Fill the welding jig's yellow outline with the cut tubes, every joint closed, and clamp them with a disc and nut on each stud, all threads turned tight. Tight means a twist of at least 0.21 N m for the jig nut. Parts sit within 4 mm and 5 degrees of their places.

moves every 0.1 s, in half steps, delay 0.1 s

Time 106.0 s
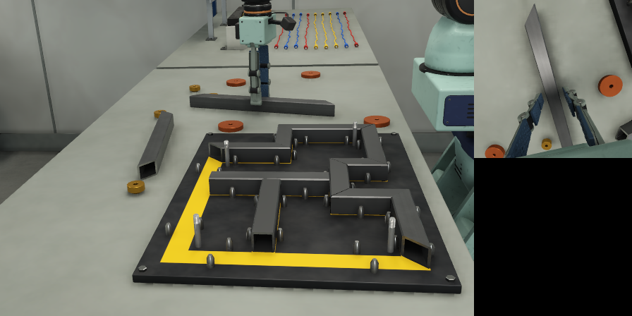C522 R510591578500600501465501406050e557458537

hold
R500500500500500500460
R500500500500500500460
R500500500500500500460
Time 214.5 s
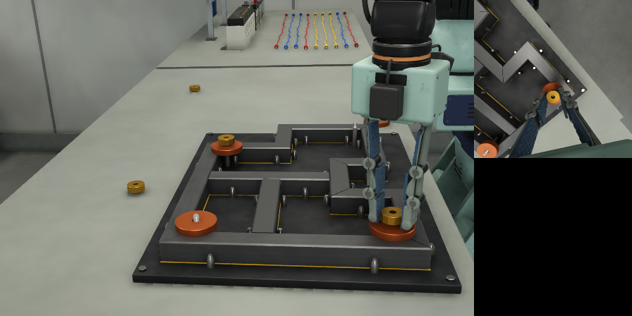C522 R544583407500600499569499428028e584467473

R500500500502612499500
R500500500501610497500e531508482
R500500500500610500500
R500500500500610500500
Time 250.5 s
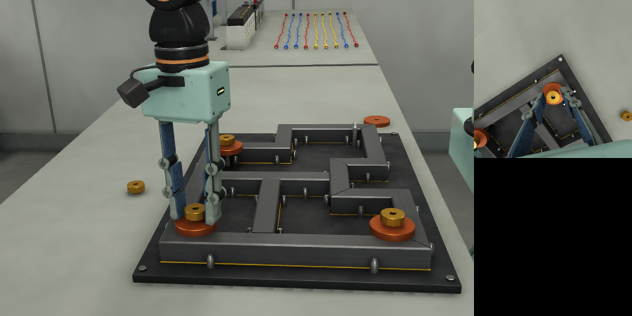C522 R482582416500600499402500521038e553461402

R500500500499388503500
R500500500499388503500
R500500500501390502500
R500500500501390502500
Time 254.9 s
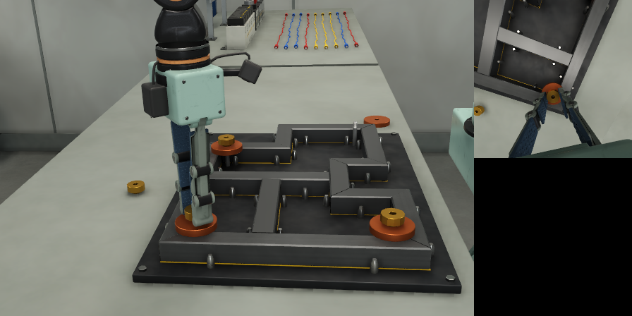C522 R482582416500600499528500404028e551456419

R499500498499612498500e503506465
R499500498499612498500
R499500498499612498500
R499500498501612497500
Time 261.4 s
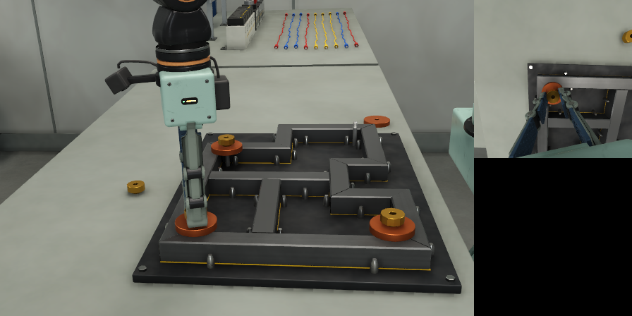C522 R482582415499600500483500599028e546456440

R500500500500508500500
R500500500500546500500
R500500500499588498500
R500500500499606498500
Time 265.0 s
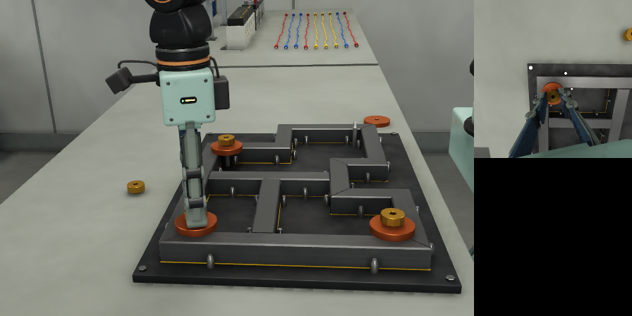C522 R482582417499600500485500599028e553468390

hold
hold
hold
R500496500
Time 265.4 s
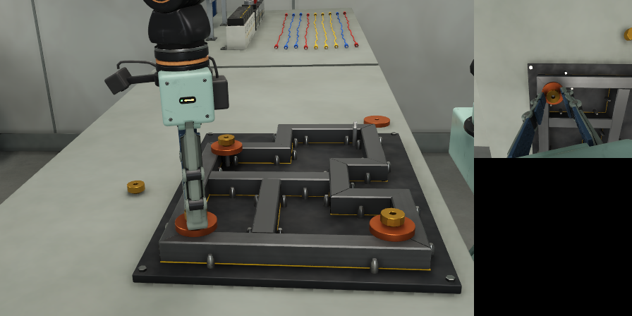C522 R482582416500600499485501599039e553468390

R503474505
R510452520500498500500
R527460563500496500500
R543482604500492500531
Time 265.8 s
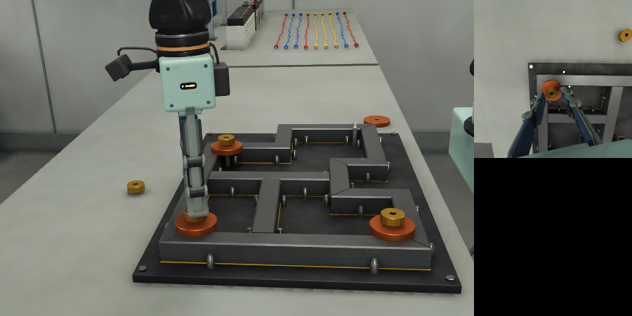C522 R483575420500600499484501599039e556463394

R554494625500492500500
R560498629500492500500
R562500623502490499500
R564500624502490499500
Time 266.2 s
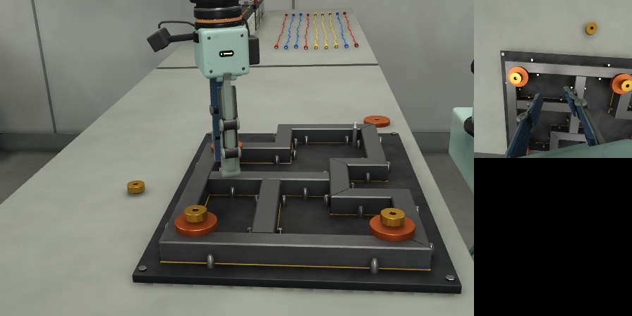C522 R496574447500600499478501598065e557455408

R568500623503492501500
R572500623503492501500
R574500617502492499500
R577500618502492499500
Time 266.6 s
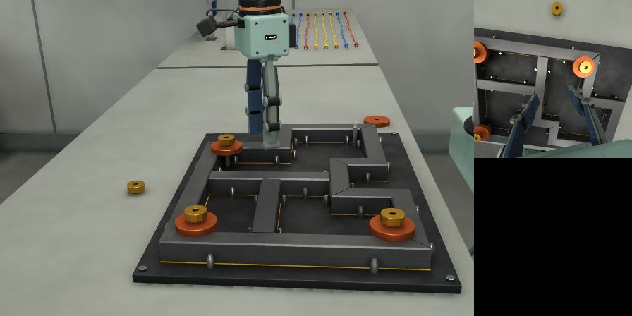C522 R511574473499600500471500596070e558451423

R577500614502490499500
R583500613504490498500
R584500610504492498500
R586500609502492499500
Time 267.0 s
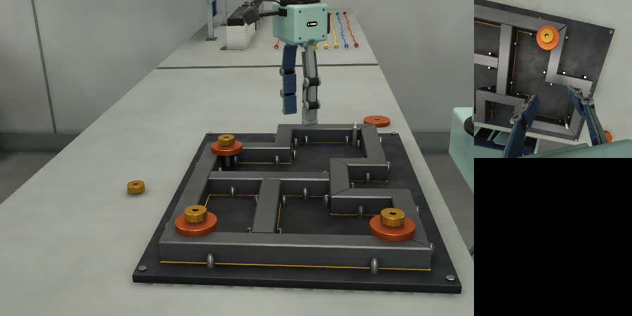C522 R529574498500600500465500594070e557450437

R588500608502492499500
R591500606502492499500
R594500603504492498500
R594502598504490498500
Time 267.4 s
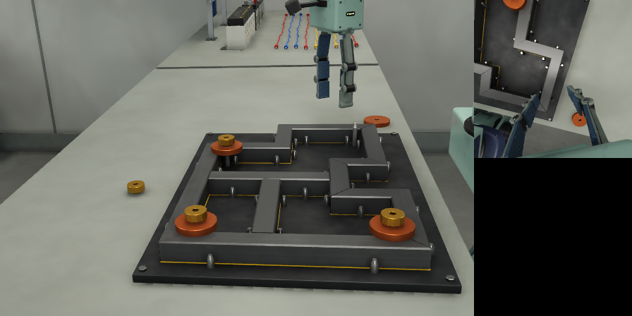C522 R549574522501600500459501591070e555453453

R595512596503490501500
R588526586503492501500
R566538561
R536540531502498499500
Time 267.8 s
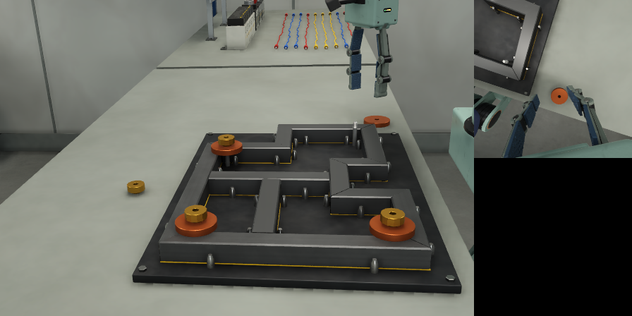C522 R569578541501600500453500588070e556458472

R513526513
hold
hold
R499500498502500499500
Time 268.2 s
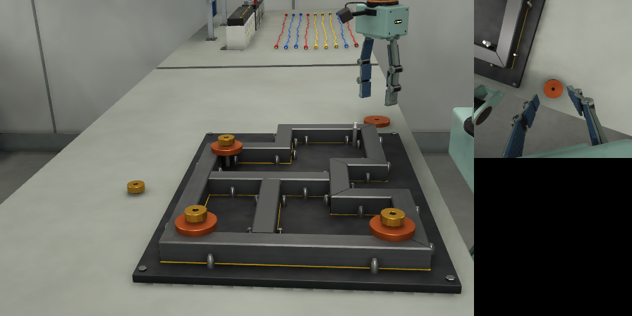C522 R572583544501600500452500588070e555460475

hold
hold
R501524502
R501548502
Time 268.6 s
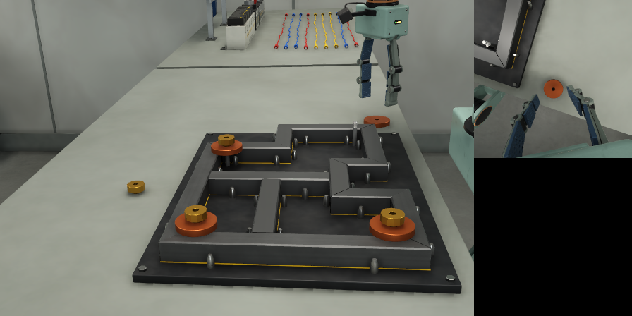C522 R572583544501600501452500588070e555461476

R501556502
R500548500
R500530500
hold
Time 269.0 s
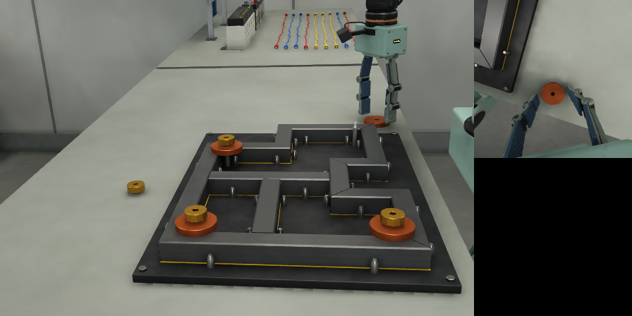C522 R572595544502600500452500588070e553465481

hold
R502498499500500500460
R502500499500500500460
R500500500500500500460
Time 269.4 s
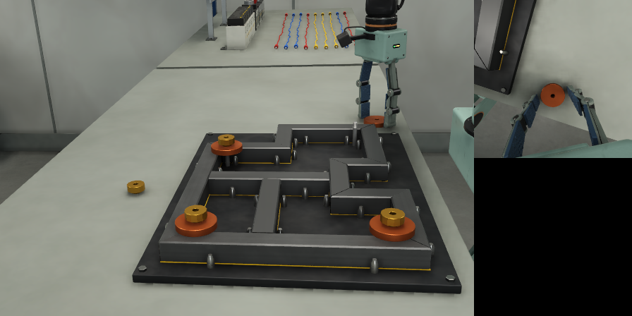C522 R573595544502600501452500588066e553465481

R500500500500500500460
R500500500500500500490
R500500500500500500490
R500500500500500500490
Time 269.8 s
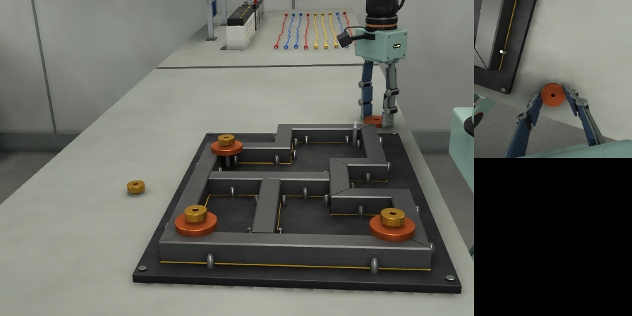C522 R573595544501600501452500588055e553465481

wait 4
R500470500
R497436495500498500500
R484412468500488500500e518452428
R469408437500476500500e530440403
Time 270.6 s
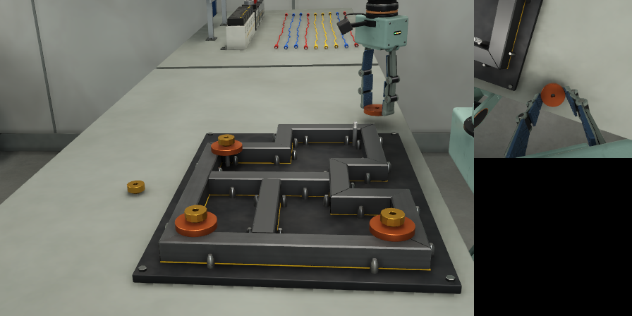C522 R571583541501600501449500586055e555459472

R451432406500464500500
R442464384497456499500
R439490378497454499500
R441502382497454499500
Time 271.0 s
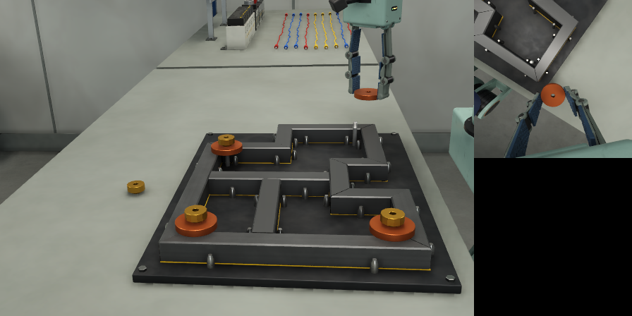C522 R559574518501600502425499567055e568447450

R457516410498466501500
R471526443496480502500
R487520475496490502500
hold
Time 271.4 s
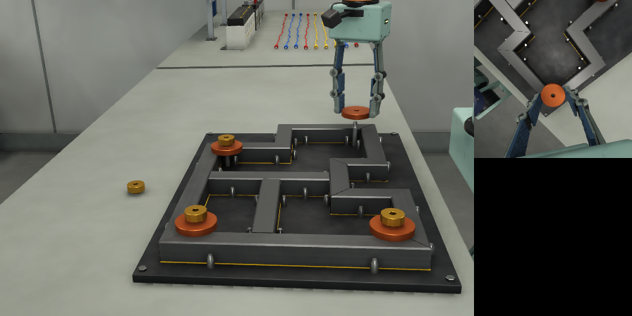C522 R552578505500600501415500552055e572445446

R500498500500500500500
R500498500
hold
hold
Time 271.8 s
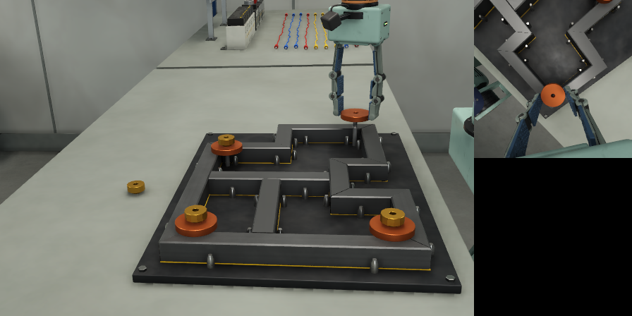C522 R552578505500600501415500552055e572445446

hold
R500502500
R500508500
R500514500
R500516500
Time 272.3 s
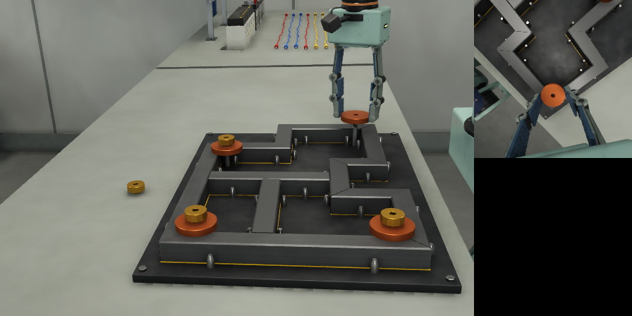C522 R552580504500600501415500552055e570445446

R500510500
hold
hold
R500510500
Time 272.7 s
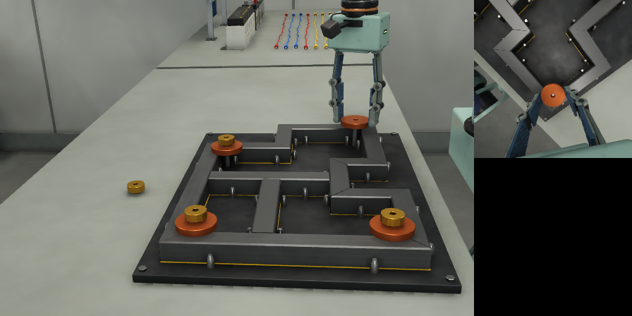C522 R552581504500600501415500552055e569446447

R498522501
R498516501
hold
hold
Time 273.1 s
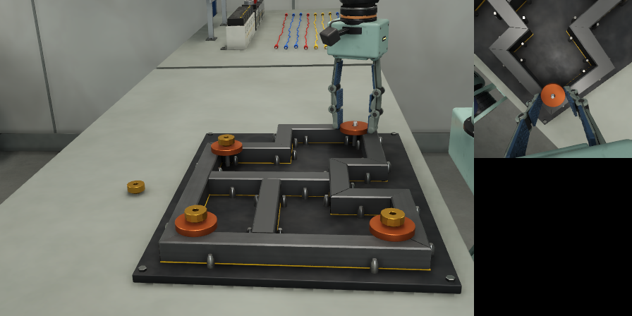C522 R552584505501600501415500552055e566447448

R500500500500500500510
R500500500500500500509
hold
hold
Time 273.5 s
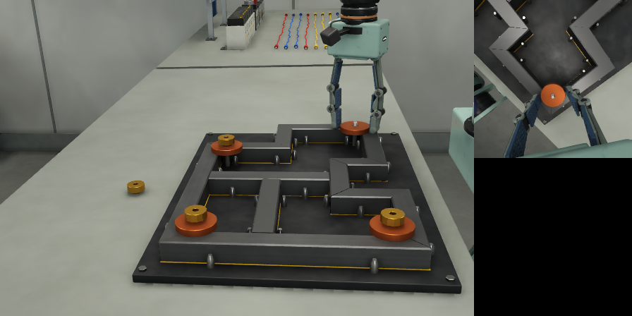C522 R552584505500600501415500552064e566447448

R499486498
R495460498500498500500
R468448489500484500500
R423458471500464500500
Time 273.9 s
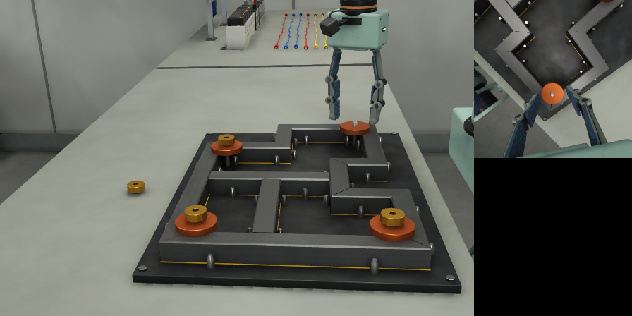C522 R549577504500600501412499548065e572445445

R388476460499450498481
R377492454499446498500
R374500453498444501500
R377500454499442503500
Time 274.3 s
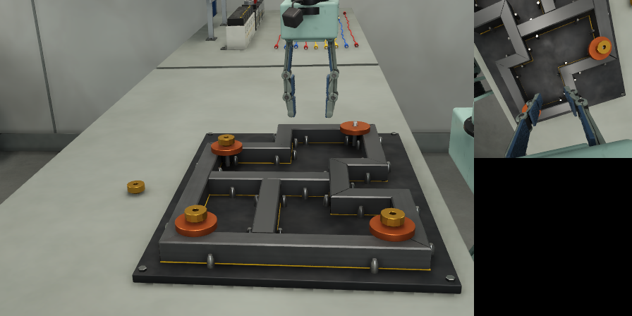C522 R523574494501600501400501509046e565447441

R374500453499442503500
R371500453499442503500
R374502453499444503500
R374502453499442503500e436538487
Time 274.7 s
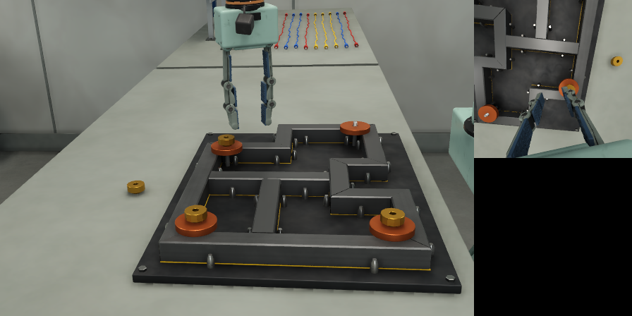C522 R495574484500600501406501466046e552453439

R371500453499442503500
R371500453501442502500
R377508456501444502500
R380520457499446503500
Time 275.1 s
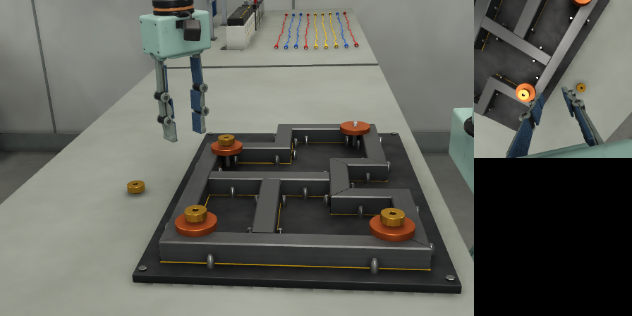C522 R467575473500600502430501429046e536464437

R403534468499458503500
R442542482499474503500
R470536490499486503500
hold
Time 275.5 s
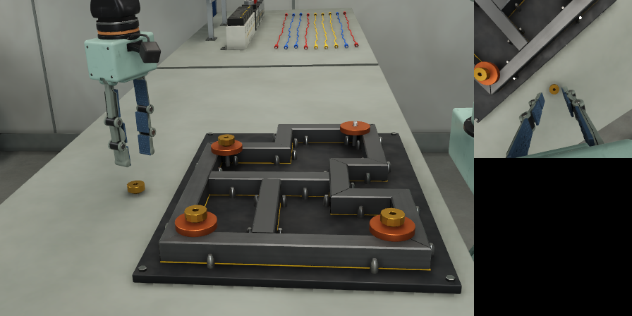C522 R452583468501600501448501415046e526475438

R498502501
hold
hold
hold
R501524502
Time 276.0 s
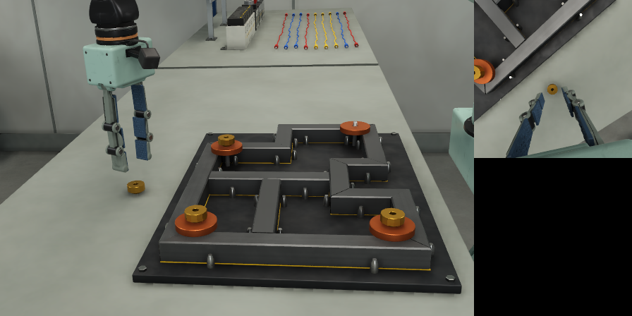C522 R452583468499600501448500415046e526474438

R502548504
R501558502
R500550500
R500530500
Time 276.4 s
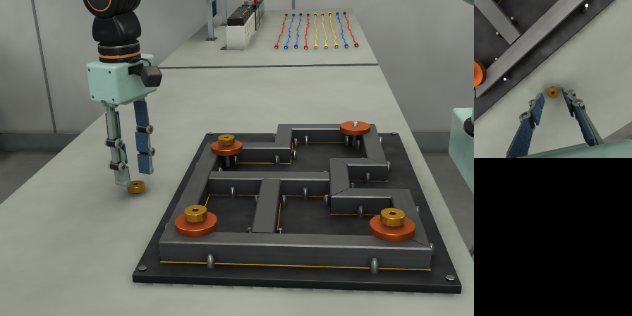C522 R452593468500600501448501415046e523479439

R500508500
hold
R500500500500500500460
R500500500500500500460
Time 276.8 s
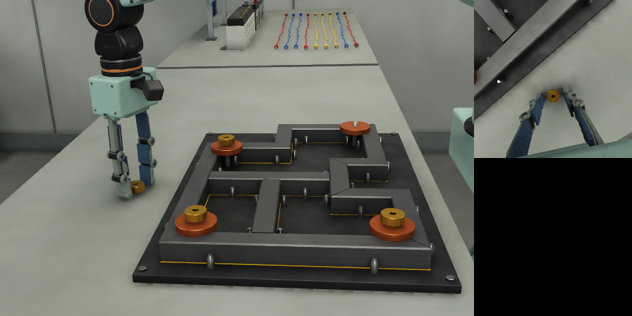C522 R452595468499600501448501415045e523479439

R500500500500500500460
R499500498500500500467
hold
R500500500
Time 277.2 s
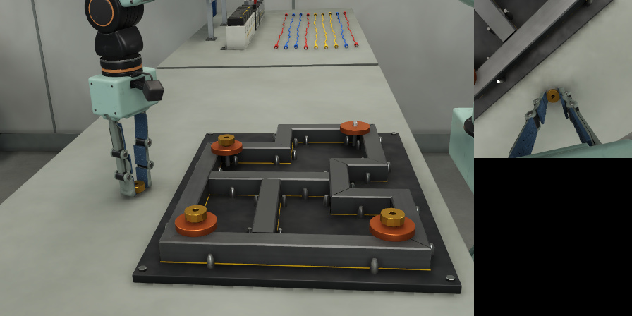C522 R452595468500600501448501415029e523479439

hold
hold
R500468500
R505436502500496500500
R533414513500476500500
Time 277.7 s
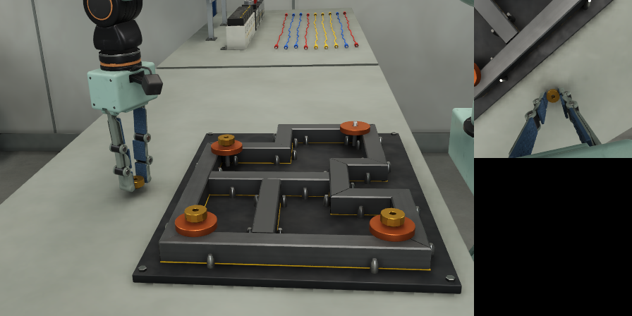C522 R453588468499600501449500414029e525476439

R566414525500454500500
R598436536500432500500
R621464545499416498500
R629484547499408498500
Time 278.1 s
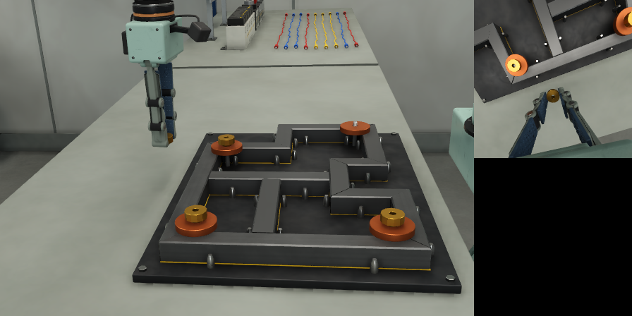C522 R472575475498600501495501400029e543459444

R631494548501406497500
R631500547501408497500
R633502547501406497500
R634500549501406497500
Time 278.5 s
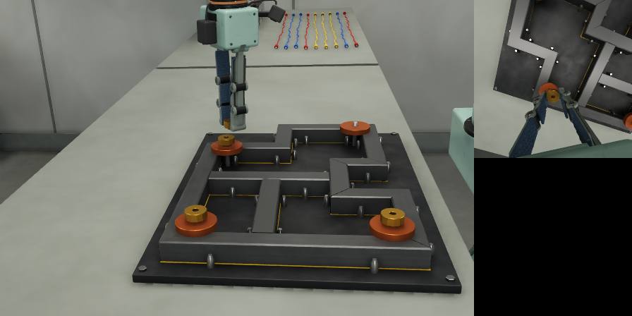C522 R501574486498600500562501421029e562449450

R634500549501406497500
R629500547501406497500
R630500549501404497500
R629500547501408497500
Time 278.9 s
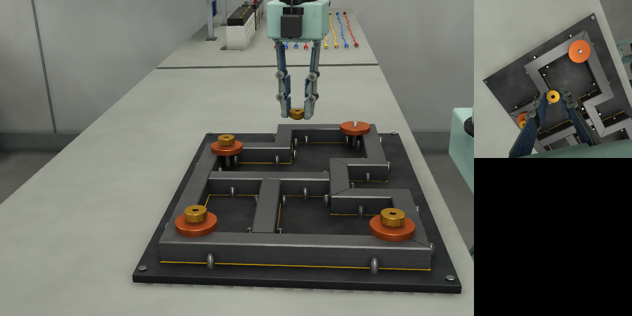C522 R531574497499600500598501482029e579444451

R621504545501414497500
R588516532502436499500
R555528521501460497500
R525520510501480497500
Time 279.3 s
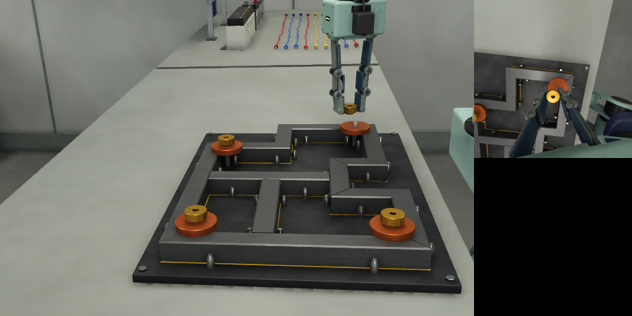C522 R551577504499600500595501530029e584443452

R506506504
hold
hold
R500506500
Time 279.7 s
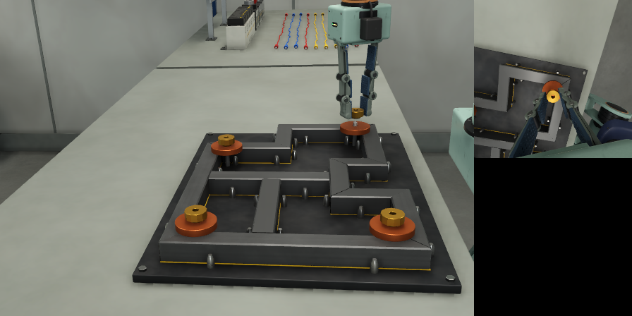C522 R552578504500600501594500533029e584443453

R500510500
R500514500
R502516499
hold
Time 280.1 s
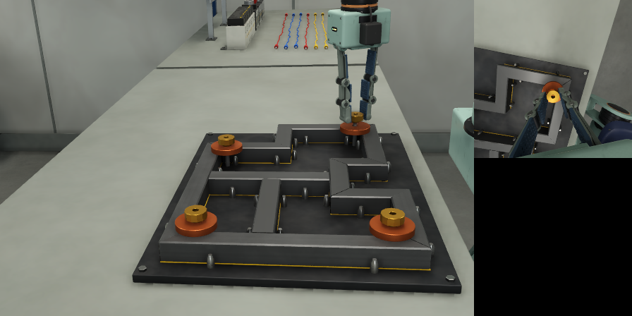C522 R552581504500600500594500533029e582444454

hold
R500504500500548500500
R500504500500598500500
R500504500500614500500
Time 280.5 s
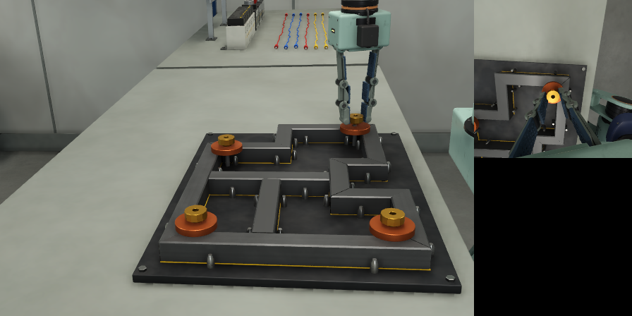C522 R552581504500600501600500498029e582444454

R500504500500614500500
R498504501498616501500
R498504501498616501500
R498504501500616500500e484502495
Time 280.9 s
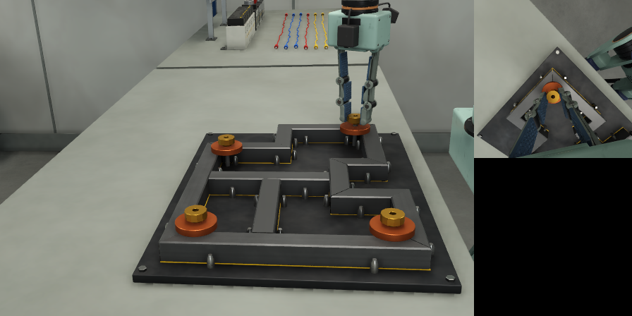C522 R552581504500600500563501423029e581444454

R498504501500616500500
R498504501500616500500
R496504502500618500500
R496504502500614500500
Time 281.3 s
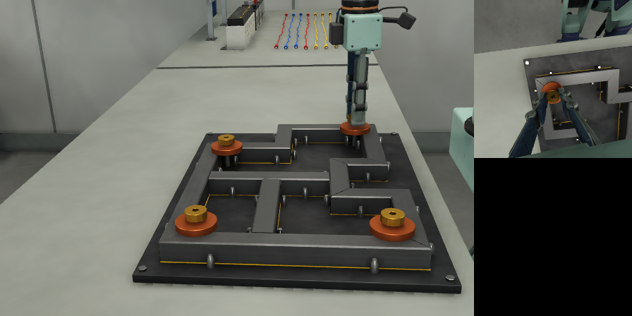C522 R552581504500600501481501402029e578444452

R497504504498616501500
R499504503498616501500
R499504503500616500500
R499504503500616500500
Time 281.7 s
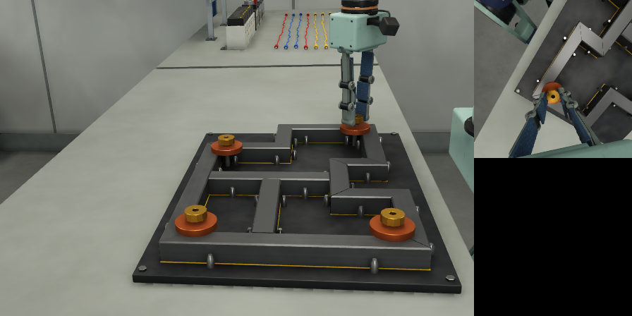C522 R552581504500600500412500452028e576445451

R499504503500614500500e477504489
R499504503500614500500
R499504503500616500500
R499504503499616498500
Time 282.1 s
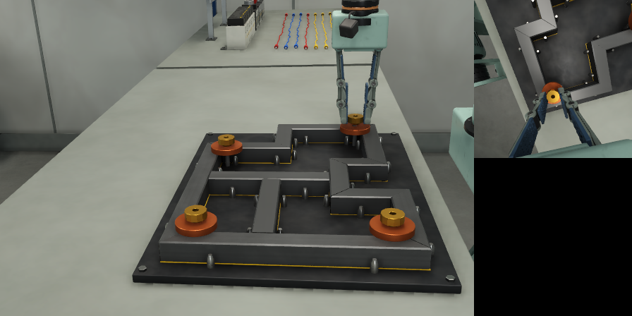C522 R552581504499600501406499535028e572445449

R499504503499618498500
R501504502499618498500
R501504502500616500500e462512481
R501504502499614498500
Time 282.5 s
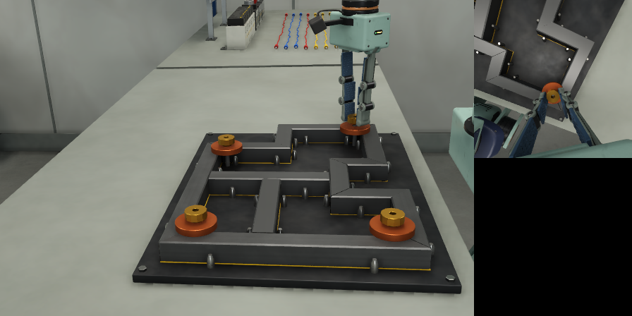C522 R552581505499600501468499595028e566447445

R500504500499614498500
R500504500497616499500
R500504500497618499500
R500504500497616499500
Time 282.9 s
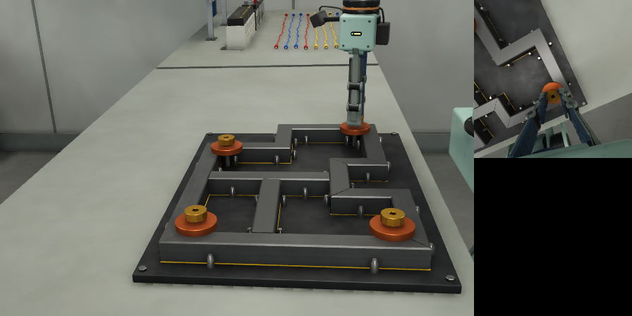C522 R553581505499600501551500586028e556451440

R500504500499616498500
R500504500498616496500
R500504500496608497500
R500504500499566498500
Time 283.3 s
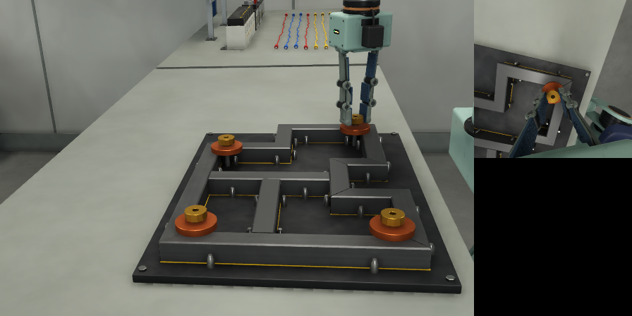C522 R553581505499600500598501518028e543459435

hold
R500504500500506500500
hold
R500504500499500498510
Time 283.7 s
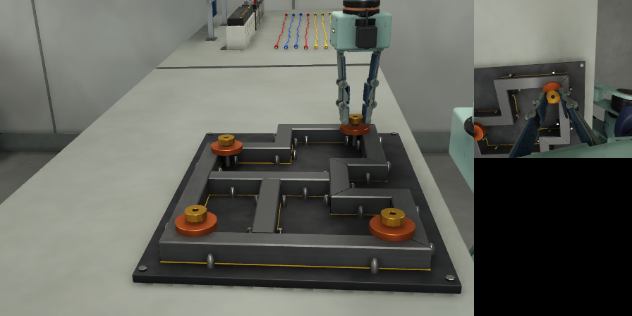C522 R553581505499600501600501507028e541460433

hold
R498502501
hold
R499500498501492502500
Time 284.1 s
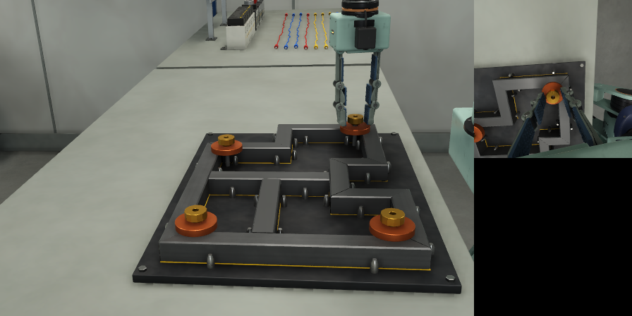C522 R553581505500600501600500507039e540461434

R500500500501452502500
R501500502500410500500
R501500502502390499500
R500500500503386501500
